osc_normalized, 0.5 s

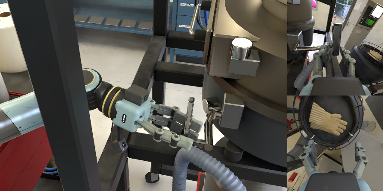R 370 -586 256, 0 0 -100, 0 -100 0, 104. L 711 -19 191, 50 -86 -10, -83 -51 25, 31. Camera 439 -303 617, 40 65 -65, 85 -52 -1

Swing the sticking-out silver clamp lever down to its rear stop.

[-0.002, -0.001, 0.000, 0.000, 0.000, 0.000, -1.00, 0.002, 0.002, -0.001, 0.000, 0.000, 0.000, 0.76]
